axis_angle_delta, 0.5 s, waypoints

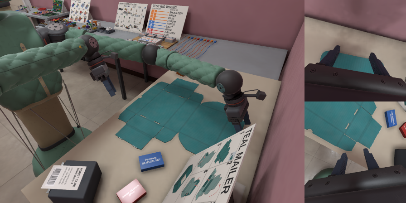R 602 220 146, 45 6 -89, 75 -57 34, 45. L 1088 481 46, 46 7 -88, 16 -99 0, 80. Base. Camera 1189 -94 586, -57 53 -62, 71 70 -6

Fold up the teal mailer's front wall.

right position: -5.3 9.6 -8.0; rotation: -0.45 -0.49 0.75 41.8
left position: 0.2 -0.2 -3.1; rotation: 0.17 -0.97 -0.16 0.4
base: 0.0 0.0 0.0
